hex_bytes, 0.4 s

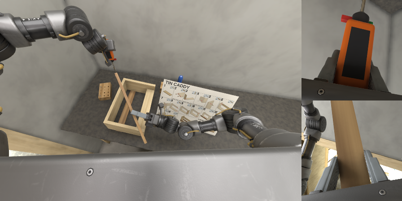R -86 499 239, -93 -33 18, -22 87 44, 44. L -247 387 593, -10 64 76, -99 0 -14, 42. Base. Camera 765, 0 85 53, 100 0 0

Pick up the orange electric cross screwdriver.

8037FA803800800800AFD800800800800800800B5F7767F5A20
